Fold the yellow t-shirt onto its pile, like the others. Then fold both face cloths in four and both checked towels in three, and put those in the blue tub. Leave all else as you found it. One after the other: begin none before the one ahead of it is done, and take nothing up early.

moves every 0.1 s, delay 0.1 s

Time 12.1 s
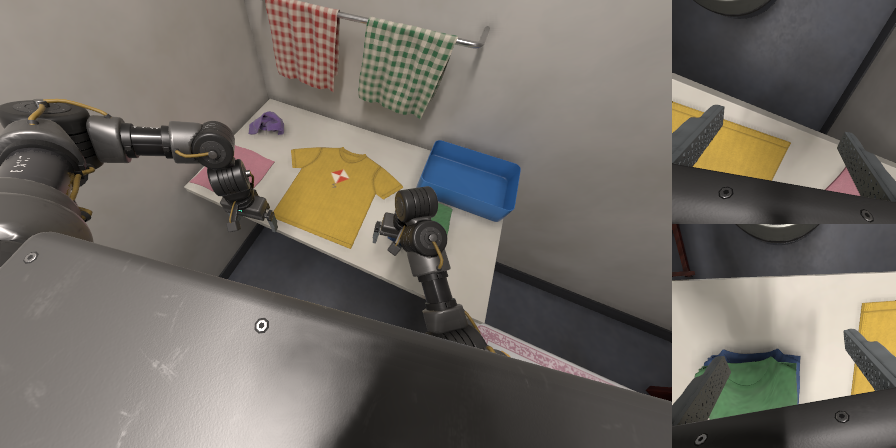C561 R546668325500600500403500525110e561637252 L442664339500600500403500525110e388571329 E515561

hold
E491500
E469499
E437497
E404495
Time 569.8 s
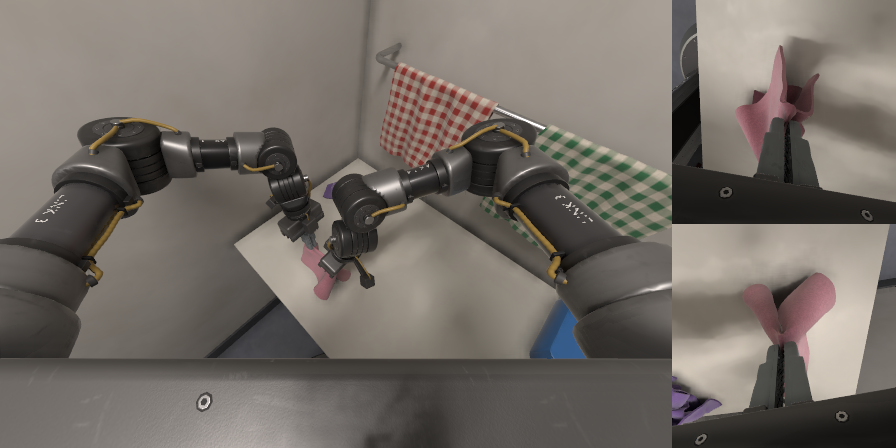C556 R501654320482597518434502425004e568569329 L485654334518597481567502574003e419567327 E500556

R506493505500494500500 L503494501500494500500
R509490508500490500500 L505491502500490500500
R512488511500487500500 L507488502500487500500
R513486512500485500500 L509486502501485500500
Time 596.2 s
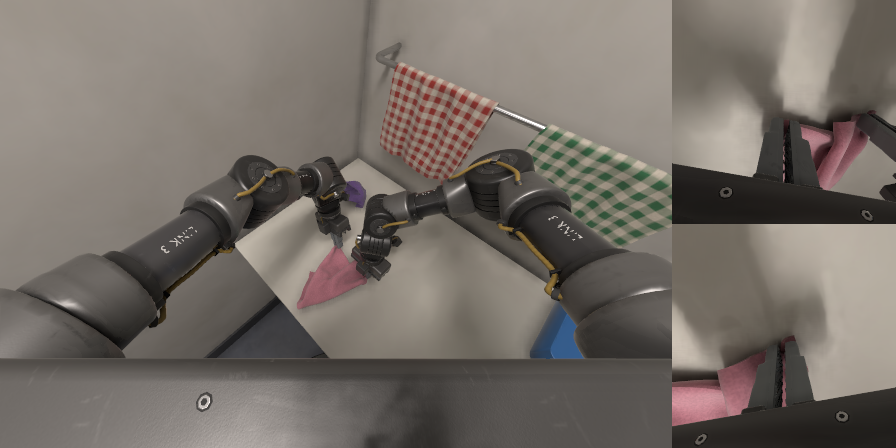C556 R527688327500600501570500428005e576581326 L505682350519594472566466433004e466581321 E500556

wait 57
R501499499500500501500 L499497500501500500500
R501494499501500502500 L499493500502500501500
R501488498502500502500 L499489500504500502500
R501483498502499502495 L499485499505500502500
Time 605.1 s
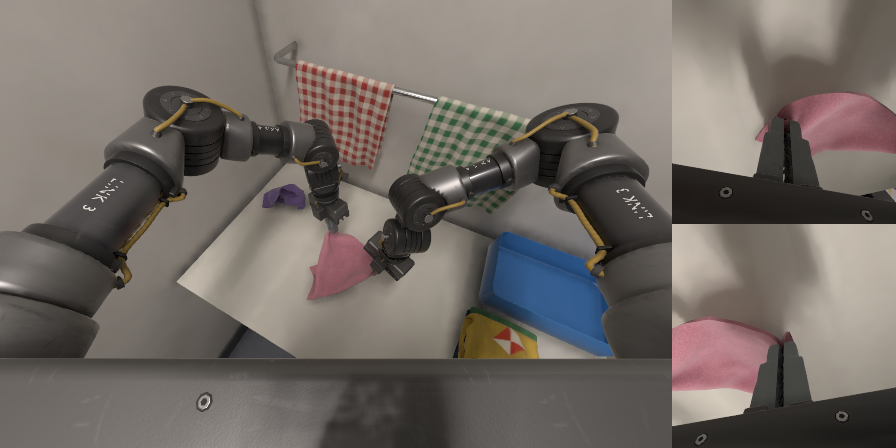C556 R530657319488599512569517430003e591562328 L500657349512598487569483430004e445558330 E500556

B500500443
L498500500500501499500 B500500453
B500500467
R498500500 B500500480
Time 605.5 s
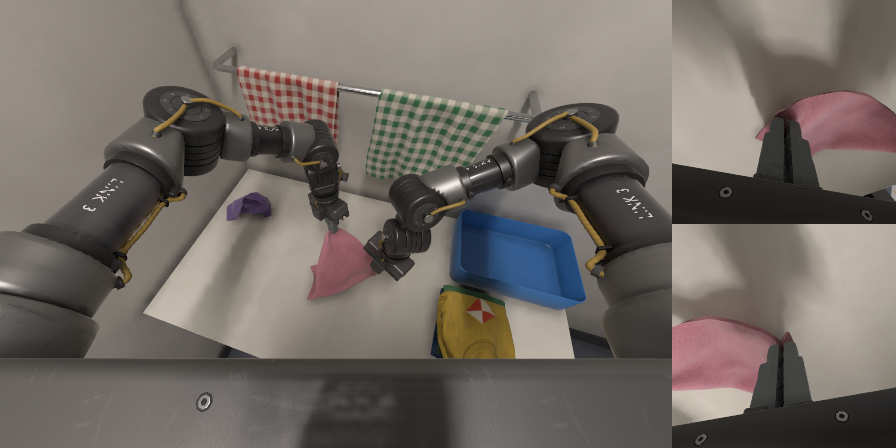C556 R530657319488599512569517430003e590562328 L500657349512598487568482429004e444558330 E500556

L498500500
R498500501 L498500500
L498499500500500500500
hold
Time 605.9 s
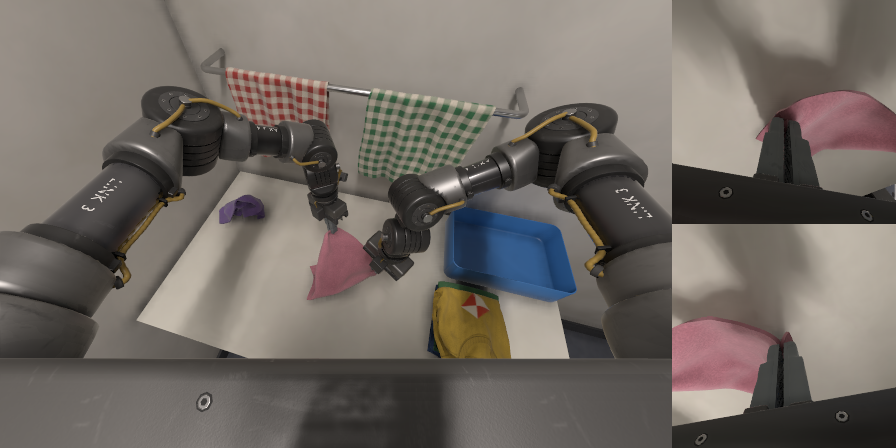C556 R530657319488599512569517430003e590562328 L500657349513598487568482429004e445558330 E500556

hold
L501500499
hold
hold
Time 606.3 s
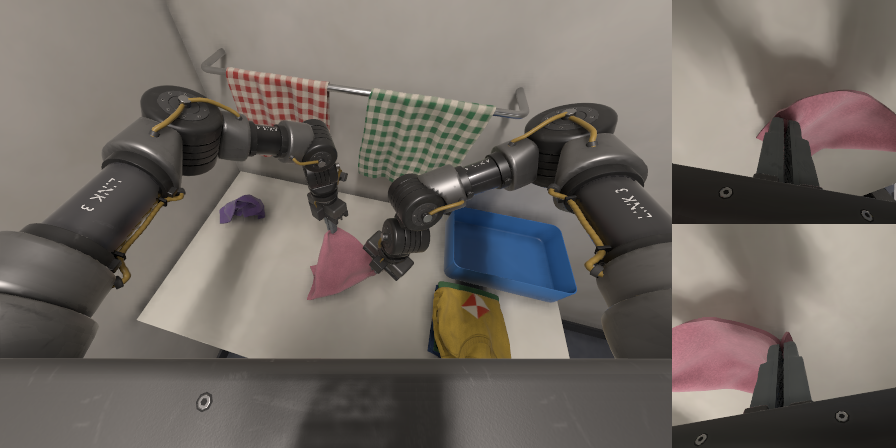C556 R529657319488599512569517430003e590562328 L500656349512598487569482429004e444558330 E500556

R501495500 L499495501
R503490499 L500490503
R504484499 L500485504
R505479499 L500481504501500501500
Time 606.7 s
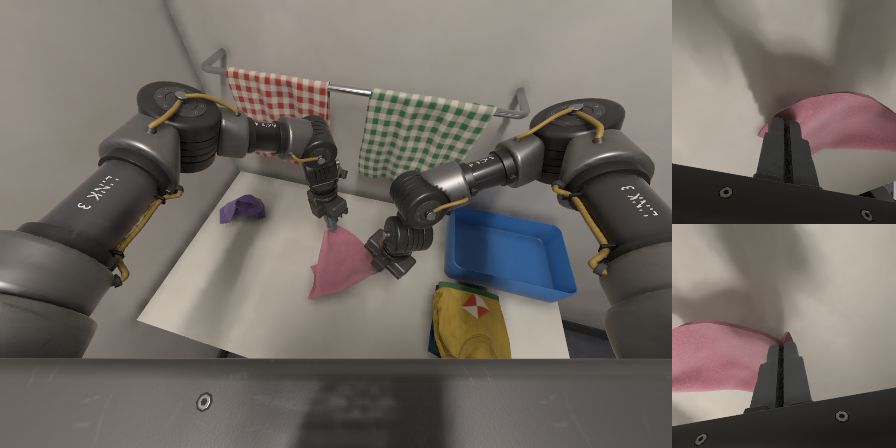C556 R531653319488599512569517430003e591559328 L500653350513598487569482429004e444555330 E500556

R506475499499500499500 L500476505
R506473499 L500474506
R505472500 L500473506501500501500
R505472501 L501472505
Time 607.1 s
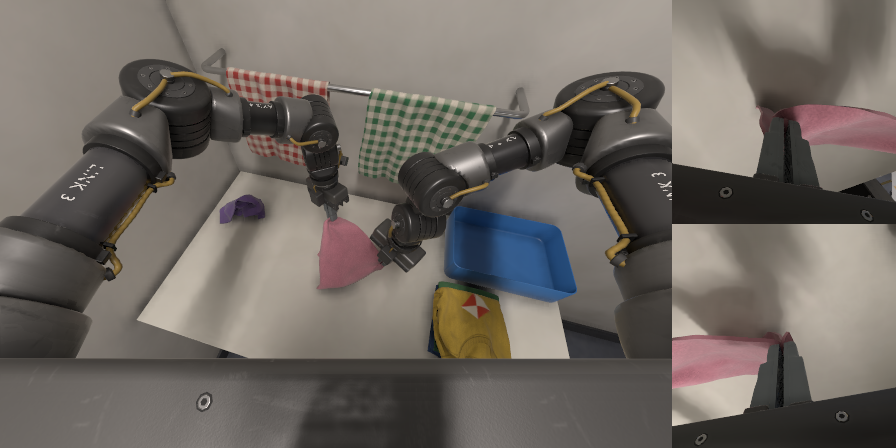C556 R533642319489599511569516430003e594549328 L500642353511599489569484430004e444548331 E500556

R505472501499501499500 L502471504
R505473501e503472497 L501473504
R503474501499500499500 L501474504500501501500
R502477501 L501477503
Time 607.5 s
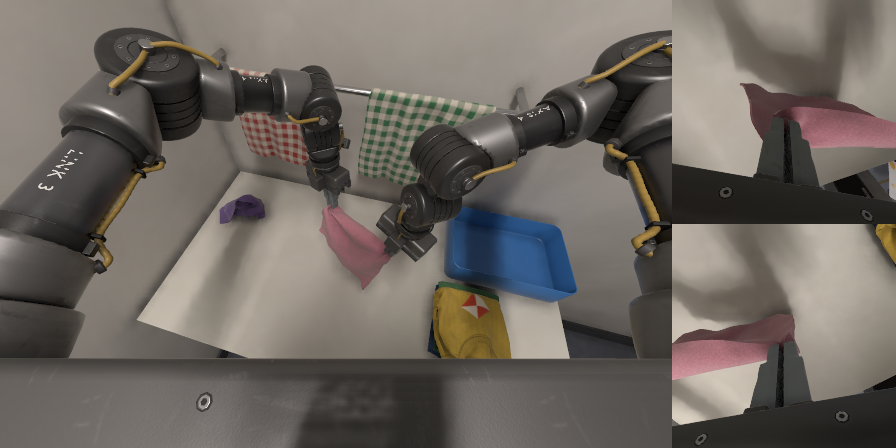C556 R535630319490599510569515429003e596537327 L500630355511599489569485429004e444540330 E500556

R502482501 L502482502501500501500
R502487501 L501487501
R501493501 L500493500
L500498500
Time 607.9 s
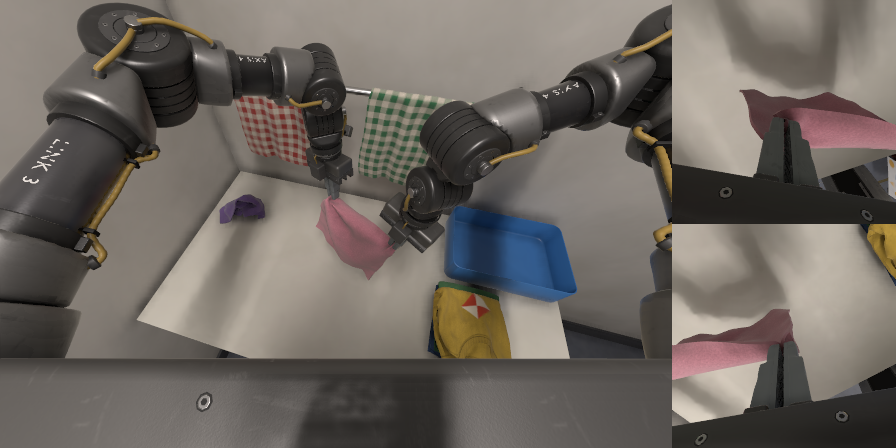C556 R536624320490599510569514429003e597532325 L501624355510599490569486429004e445535330 E500556

hold
hold
hold
hold
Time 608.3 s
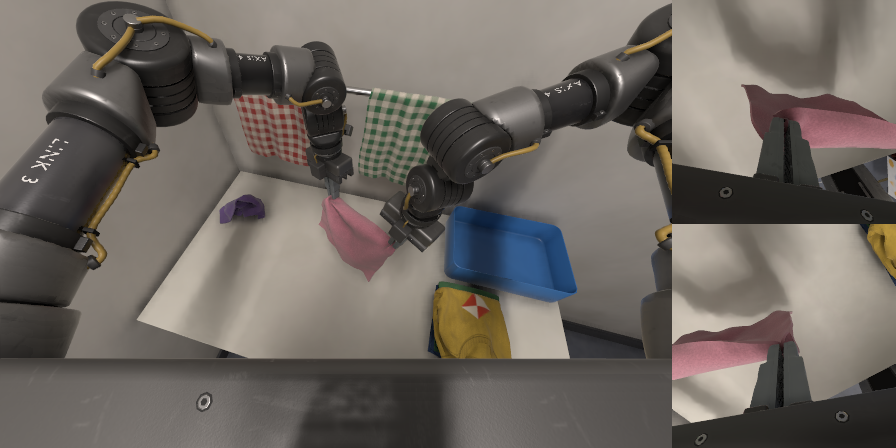C556 R536624320490599510569514429003e597532325 L501624355510599490569486429004e445535329 E500556

hold
hold
hold
hold
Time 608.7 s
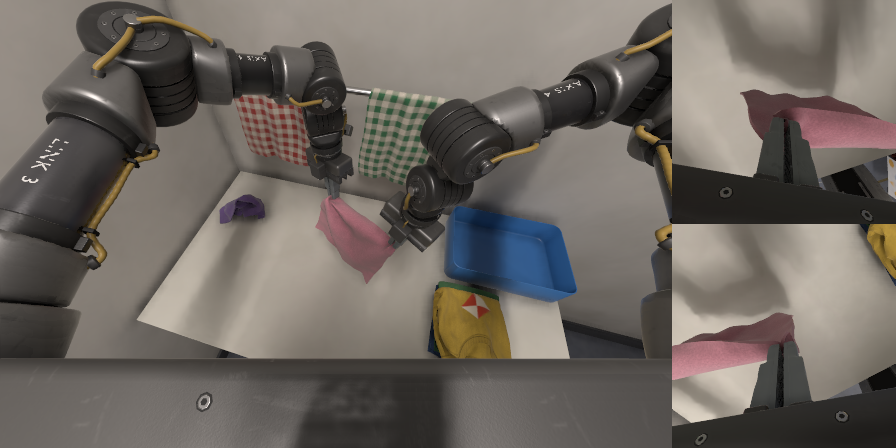C556 R536624320490599510569514429003e597532325 L501624355510599490569486429004e445535329 E500556

hold
hold
hold
hold
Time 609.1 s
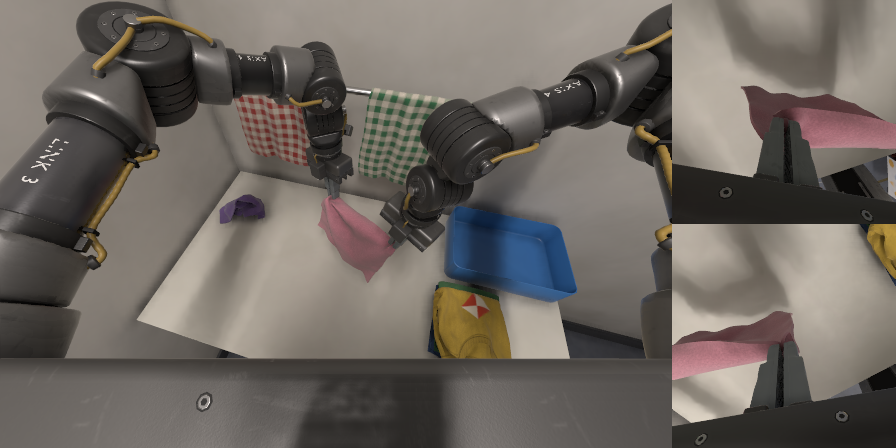C556 R536624320490599510569514429003e597532325 L501624355510599490569486429004e445536329 E500556

hold
hold
hold
hold
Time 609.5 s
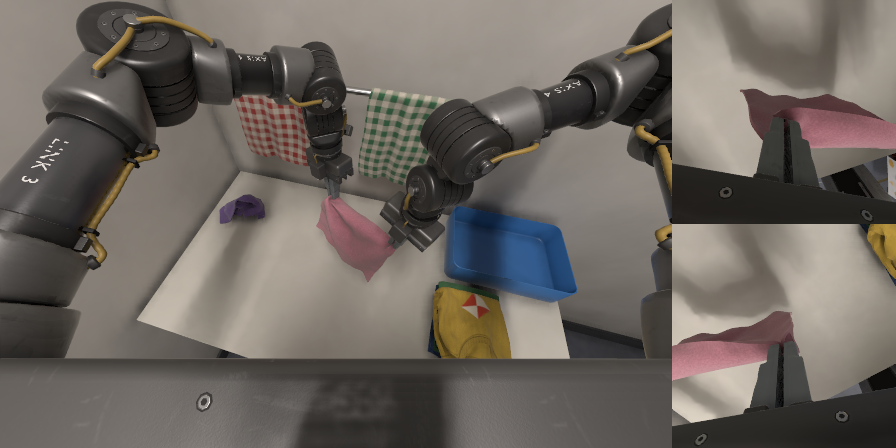C556 R536624320490599510569514429003e597532325 L501624355510599490569486429004e445535329 E500556

hold
hold
hold
hold
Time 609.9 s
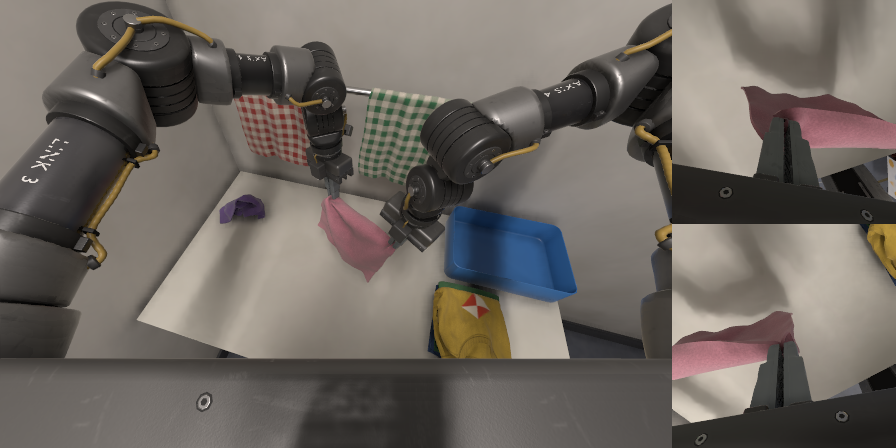C556 R536624320490599510569514429003e597532325 L501624355510599490569486429004e445535329 E500556

hold
hold
hold
hold
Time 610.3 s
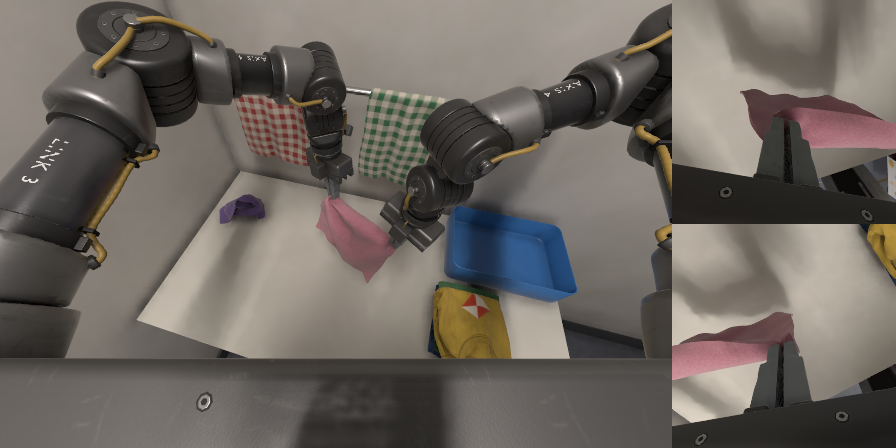C556 R536624320490599510569514429003e597532325 L501624355510599490569486429004e445535329 E500556

hold
hold
hold
hold
